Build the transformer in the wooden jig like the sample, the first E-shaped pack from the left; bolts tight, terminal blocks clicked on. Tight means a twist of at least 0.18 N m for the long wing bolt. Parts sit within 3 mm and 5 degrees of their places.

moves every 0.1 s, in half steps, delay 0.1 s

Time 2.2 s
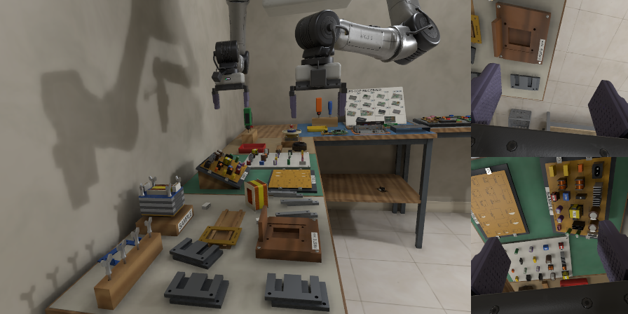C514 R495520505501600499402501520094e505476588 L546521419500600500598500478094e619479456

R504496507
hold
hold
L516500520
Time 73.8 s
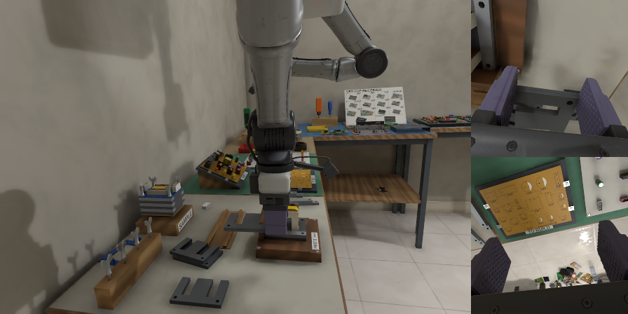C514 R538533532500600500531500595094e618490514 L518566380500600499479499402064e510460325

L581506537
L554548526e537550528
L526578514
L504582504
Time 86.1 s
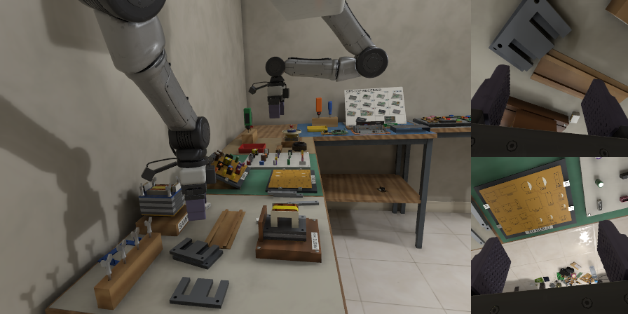C514 R538533532500600500531500595094e618489514 L471570406499600500499500600078e463462353

L442516496500568500500e472490529
L456520497500550500500e487502521
L479516498500528500500e494502511
Le497502506
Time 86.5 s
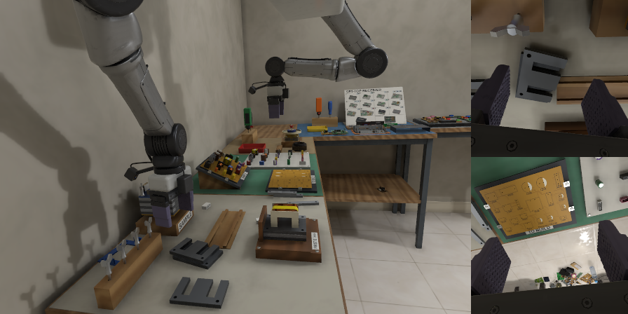C514 R538533532500600500531500595094e618489514 L459573405500600500545500589078e456459359

hold
hold
hold
hold
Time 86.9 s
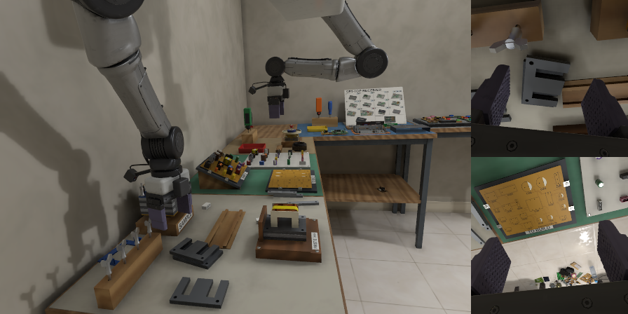C514 R538533532500600500531500595094e618489514 L458574405499600500549500587078e456460360

L503518500500500497496
L504536499
L503550500
L501552501
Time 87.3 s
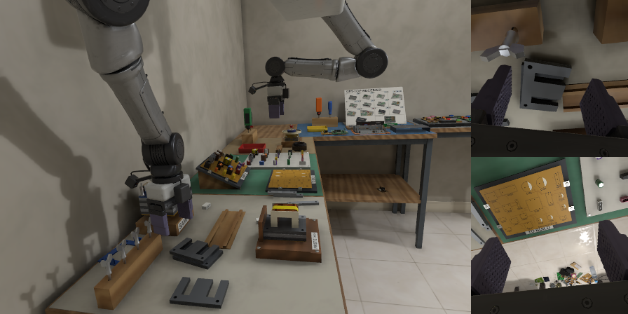C514 R538533532500600500531500595094e618490514 L458579405501600500549500587074e456462362

L500548500
L500542500
L500536500
L500528500
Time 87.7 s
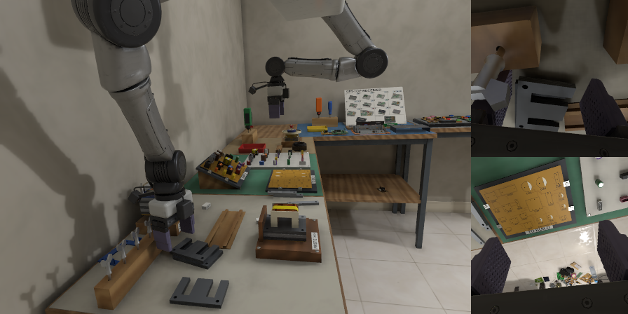C514 R538533532500600500531500595094e618489514 L458589405501600500549500587074e458469368

L500516500
hold
hold
L500500500500500500460
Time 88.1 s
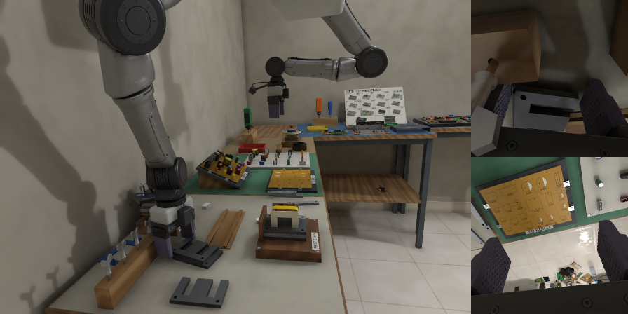C514 R538533532500600500531500595094e618489514 L458592405501600500549500587074e458471370

L500500500500500500460
L500500500500500500460
hold
hold
L500500500500500500460
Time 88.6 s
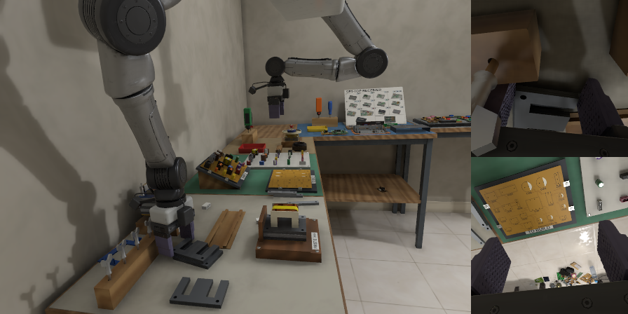C514 R538533532500600500531500595094e618489514 L458592405501600500549500587067e458471370

L500500500500500500490
L500500500500500500490
L500500500500500500490
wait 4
L500476500
L500448500
L499418499
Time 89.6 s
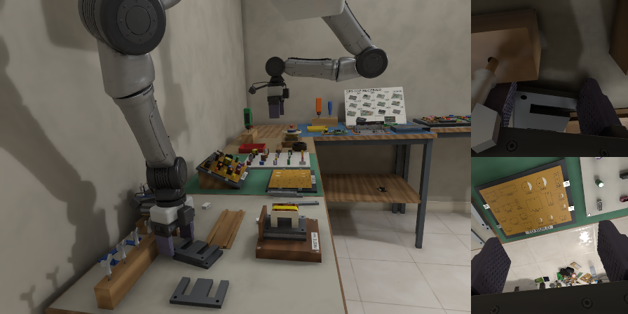C514 R538533532500600500531500595094e618490514 L458590405500600500549500587064e458471369

L499400499
L503394500500496500500
L510398502500488500500
L530418505499464499500
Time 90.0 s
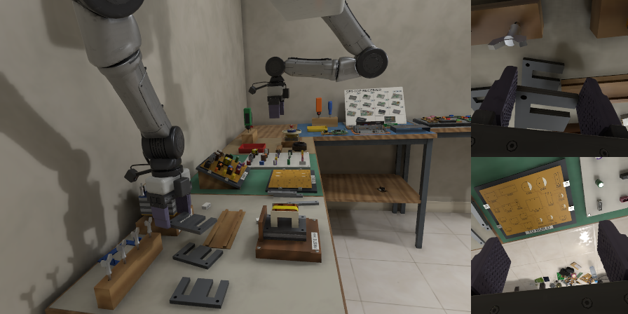C514 R538533532500600500531500595094e618489514 L458571405500600500549500587064e456458358

L549442509499442499500
L565472511500428497500
L568490511501424499500
L568498511500422500500
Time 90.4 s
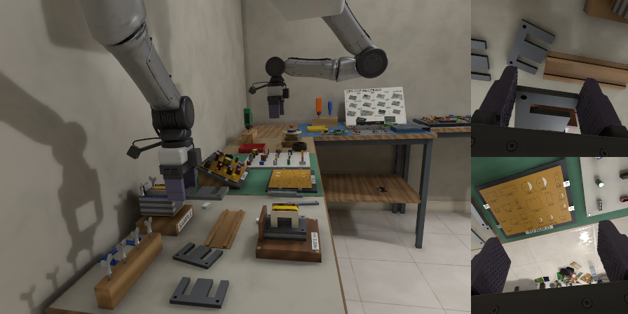C514 R538533532500600500531500595094e618489514 L467558407500600500515500599064e461454349

L568500511500420500500
L568500511499420499500
L568500511500420497500
L566498512501422499500
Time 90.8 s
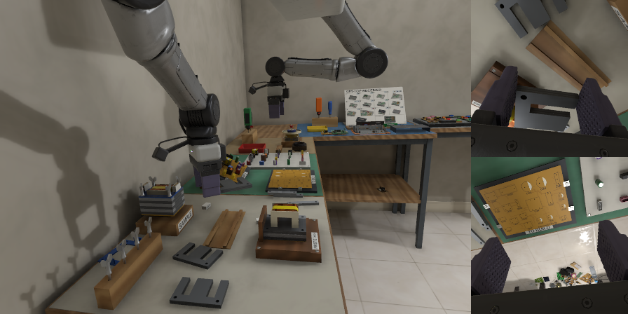C514 R538533532500600500531500595094e618490514 L479559409500600500466500594064e470461346

L568500511501422499500
L568500511501422499500
L568500511500420500500e543532496
L568498511500422500500
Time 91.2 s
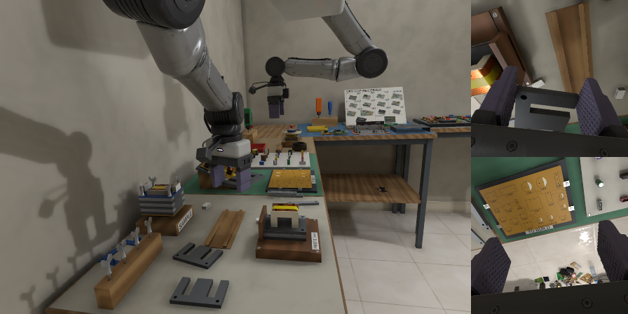C514 R538533532500600500531500595094e618490514 L493559411500600500421500561064e479469344

L566498512501422499500
L568498511501422499500
L566498509501420499500
L568498511501420499500
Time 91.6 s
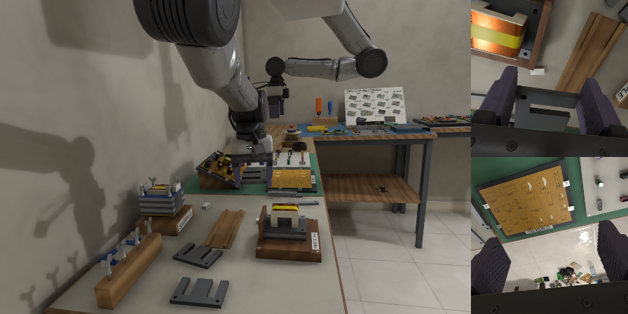C514 R538533532500600500531500595094e618490514 L508559414500600500400500503064e489475343

L568500511501422499500
L568500511501422499500e565526502
L568498511500422500500e568524502
L566498512500422500500e573520503
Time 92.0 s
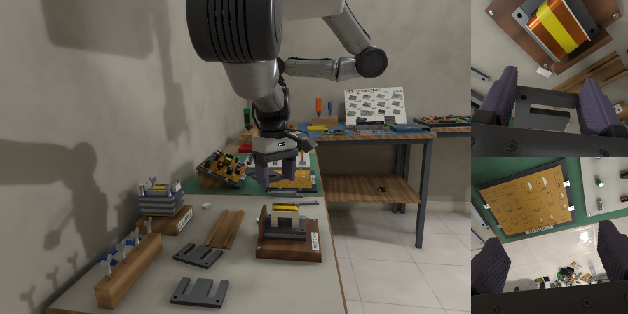C514 R538533532500600500531500595094e618490514 L522559416500600500414500449064e503481343

L568502511500422500500e579516503
L565516511501422501500e580516507
L561534509501428501500e577518513
L542562507501450501500e559520522
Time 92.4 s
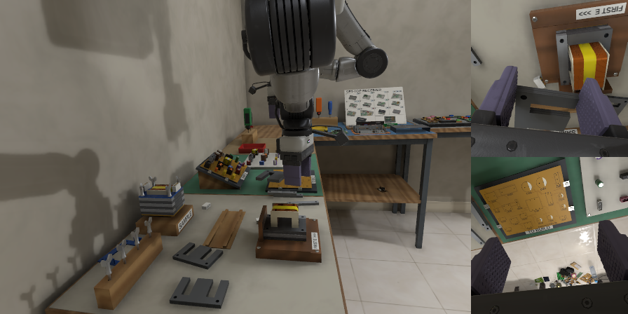C514 R538533532500600500531500595094e618490514 L534559418500600500449500414064e519485344

L523582504501474501500e536524530
L506578503501490501500e516522529
L503558500e506518524
L500530500
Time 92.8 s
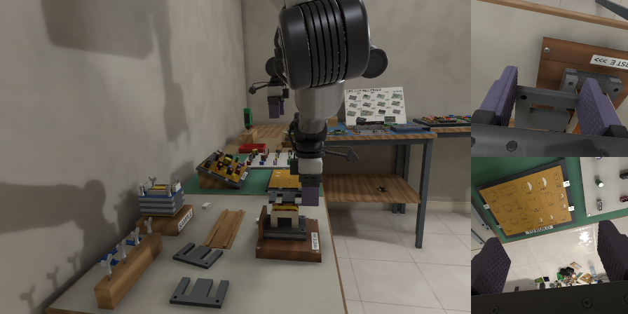C514 R538533532500600500531500595094e618490514 L542575420500600500478500402064e527489349

L499510499500500500500
hold
hold
L493506498
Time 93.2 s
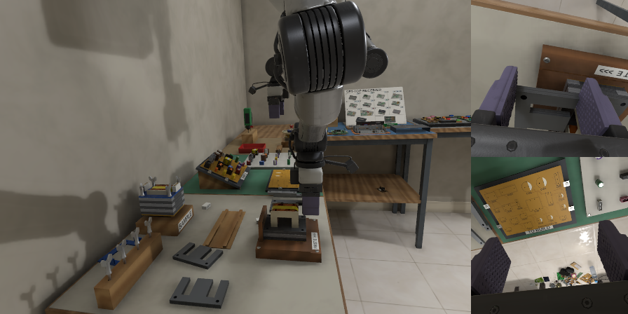C514 R538533532500600500531500595094e618489514 L542579420500600500478500402064e527491351

L487512495500500503500
L486510491
L490504490
L493500487
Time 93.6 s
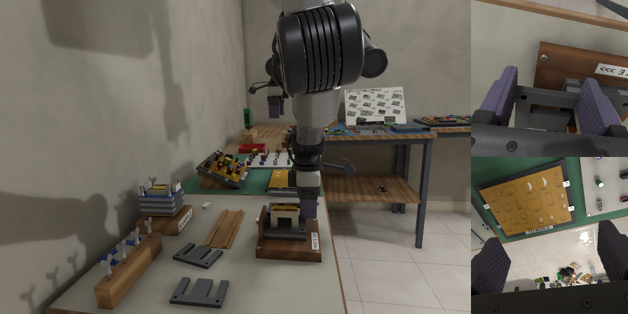C514 R538533532500600500531500595094e618489514 L540581419500600500478500402064e527491351

L494498481
L491498470
L490498460
L490498460
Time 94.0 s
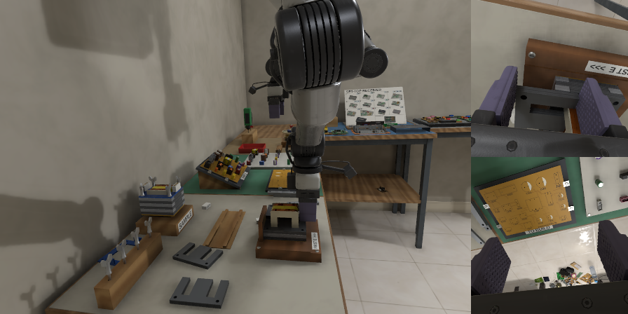C514 R538533532500600500531500595094e618489514 L539581416500600500478500402064e526489349

L491498464
L494500473
L495500480
L496500490
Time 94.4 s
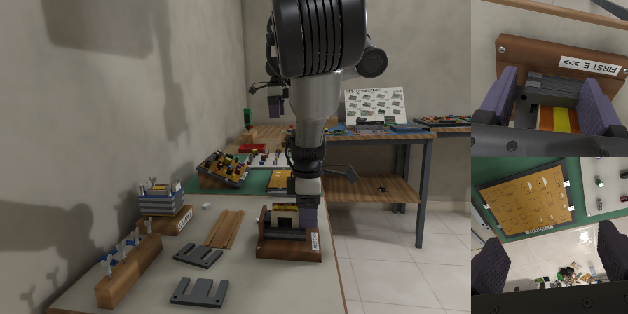C514 R538533532500600500531500595094e618489514 L537581408500600500478500402064e524485344

hold
hold
L499500499500500500510
L499500499500500500506
hold
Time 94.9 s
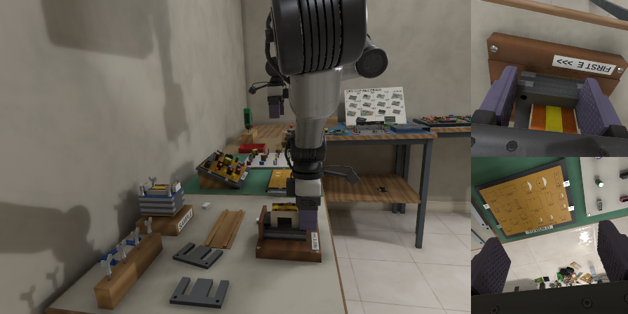C514 R538533532500600500531500595094e618489514 L537581406500600500478500402064e524484343

hold
hold
hold
hold
hold
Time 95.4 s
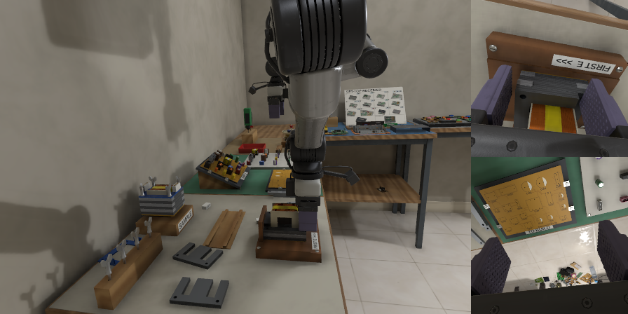C514 R538533532500600500531500595094e618489514 L537581406500600500478500402074e524484343

hold
hold
hold
L511484498
L524468499500498500482
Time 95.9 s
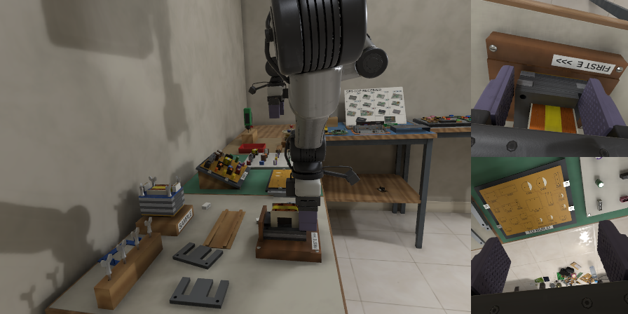C514 R538533532500600500531500595094e618489514 L537581406500600500478500402070e524484343

L535468511e514496495
L536478532500496500500e519512512
L535492561500494500500e528530534
L535500582500492500500e536542554
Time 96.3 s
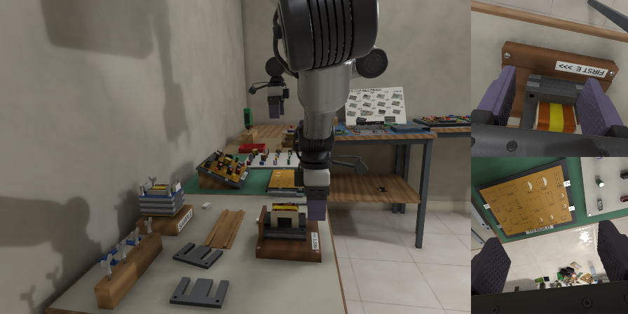C514 R538533532500600500531500595094e618490514 L542576407500600500479500402066e527484343

L533506597500492500500
L533508603500492500500
L534508605500492500500
L536506603500492500500e541542585
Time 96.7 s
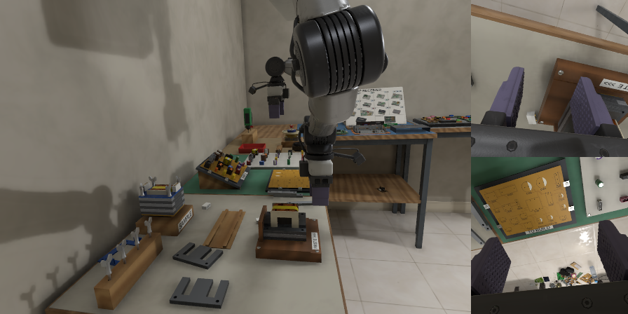C514 R538533532500600500531500595094e618489514 L549576427500600500485500401052e535493356

L533506603500492500500e535538588
L532506599500492500500e534532586
L530506582501492499500e530522573
L522504559501494499500e521514555
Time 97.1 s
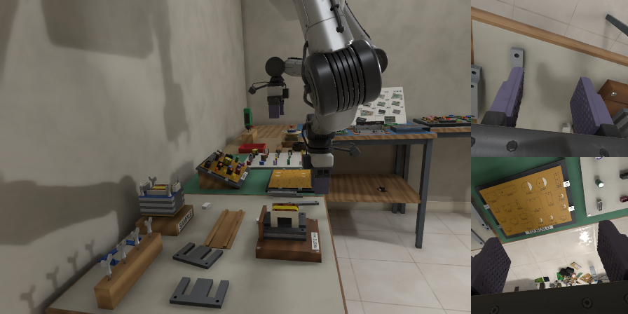C514 R538533532500600500531500595094e618489514 L556578448499600500491500400052e543501374

L510502532
hold
hold
hold
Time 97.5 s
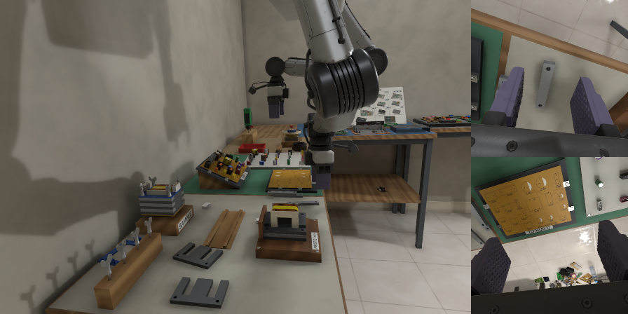C514 R538533532500600500531500595094e618489514 L559578457500600500494500400052e546503381

hold
hold
L497524500500500500473
L497548500
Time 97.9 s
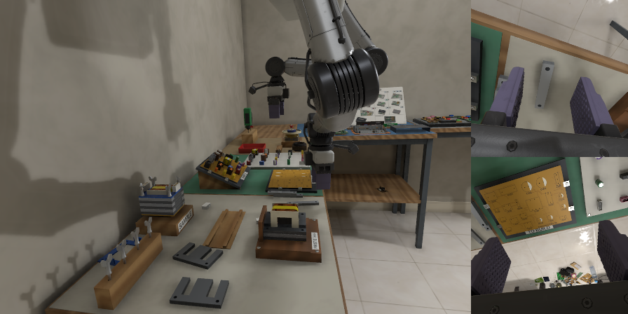C514 R538533532500600500531500595094e618489514 L559579456500600500494500400052e546503381

L496556501
L499548501
L499538501
L499530499
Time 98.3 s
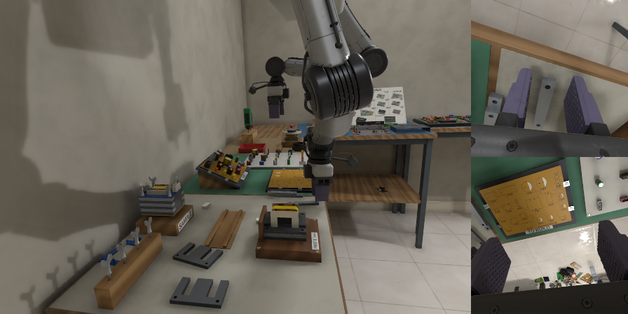C514 R538533532500600500531500595094e618489514 L559589456500600500494500400033e545504385

L500516500
L500506500
hold
L500500500500500500475
hold
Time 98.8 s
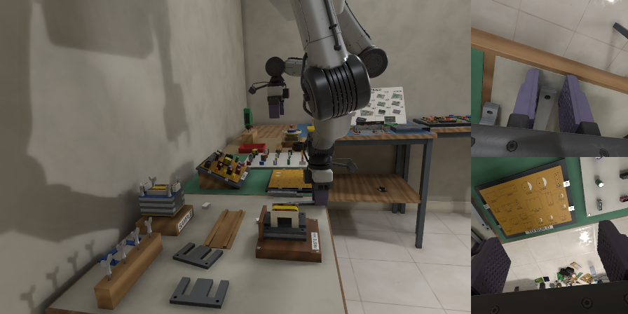C514 R538533532500600500531500595094e618489514 L559592456500600500494500400025e545505387

hold
hold
hold
hold
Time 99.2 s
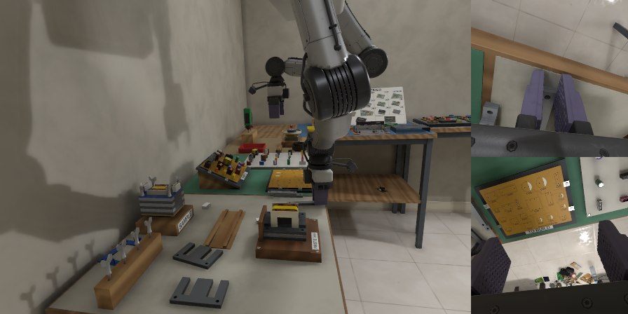C514 R538533532500600500531500595094e618489514 L559592456500600500494500400015e545505387

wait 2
L497476491e494498481
L492452480e490492457
L483432456500502500500e486484432
L478426436499506499500
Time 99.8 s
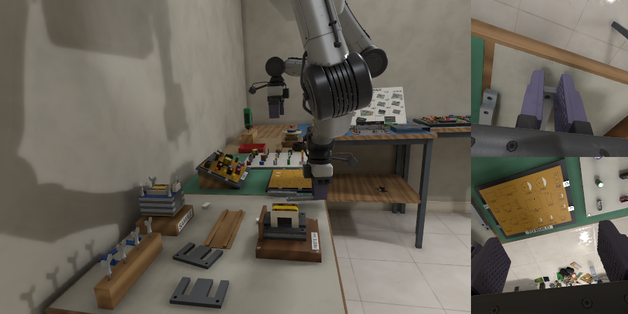C514 R538533532500600500531500595094e618489514 L558586454500600500494500400015e544504383

L472426420499506499500
L468432413500506500500
L467438408500506500500e462454404
L465440407500508500500e455450408
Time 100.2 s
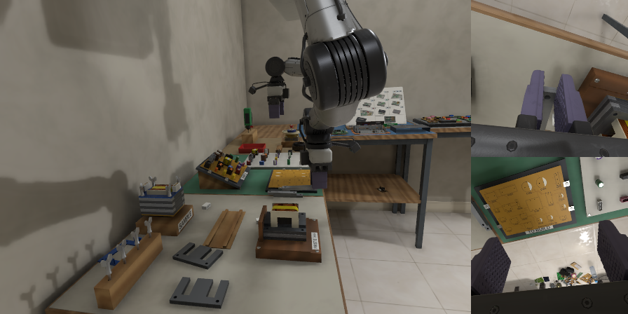C514 R538533532500600500531500595094e618489514 L552571437501600500489501401015e540497364

L462442407500508500500e454444409
L464448405500506500500e455436413
L464458400500506500500e451428418
L463474398499508499500e448424423
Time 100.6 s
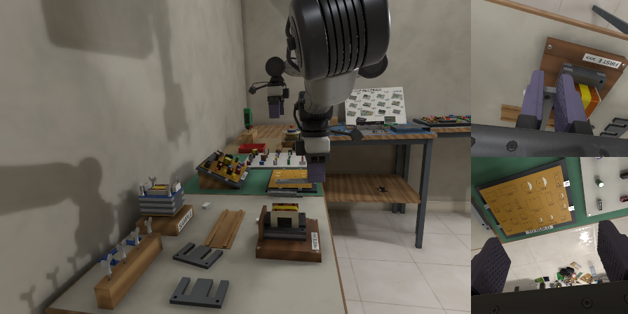C514 R538533532500600500531500595094e618490514 L545560418502600500485501401015e531486345

L461496397499508499500e449428436
L465518404500508500500e455438452
L476554430
L484582460
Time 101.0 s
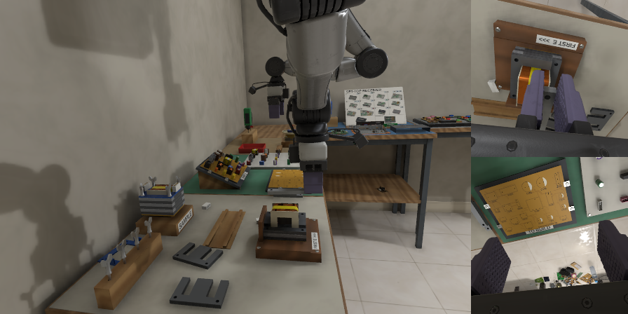C514 R538533532500600500531500595094e618489514 L538560398502600500479501402015e520471332

L495584486
L499564496
L499534499
hold
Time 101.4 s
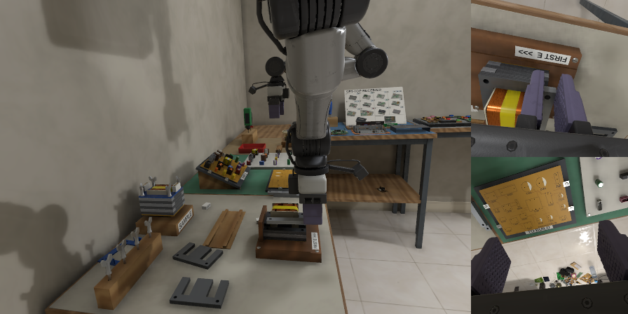C514 R538533532500600500531500595094e618489514 L537575394502600500479501402015e521475334

hold
L500500500
L500502500500502500500
L497510506
L491516511
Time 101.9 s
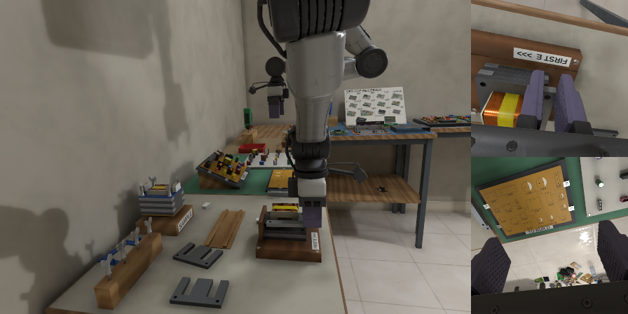C514 R538533532500600500531500595094e618489514 L536577394502600500479501402015e521476335

L490514512
L493508510500500500510
L496502504500500500507
L499500501
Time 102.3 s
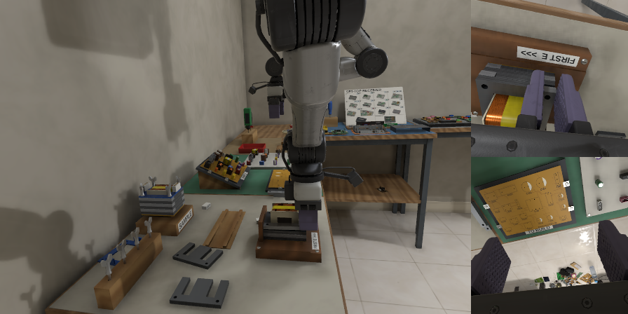C514 R538533532500600500531500595094e618489514 L535579396502600500478501402015e521478337

hold
hold
hold
L511484498
L521468494500500500540
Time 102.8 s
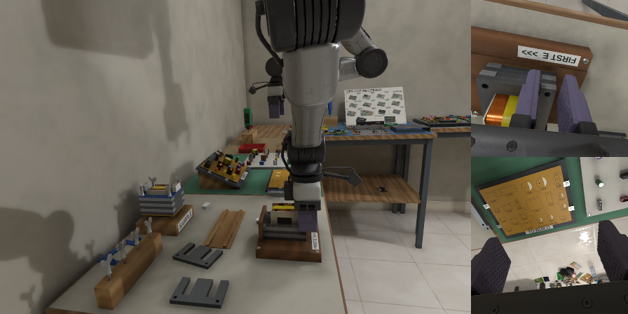C514 R538533532500600500531500595094e618489514 L535579396502600500478501402022e521478337

L517458486500498500540e497474479
L499458479500500500540
L466464469499500501540
L442478458499500501540
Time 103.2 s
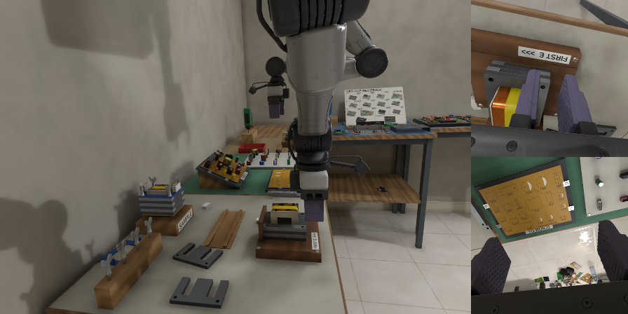C514 R538533532500600500531500595094e618489514 L538573395502600500479501402022e520473333

L421496450500498500540
L414512446500498500537
L413520444
L414524446501500501500
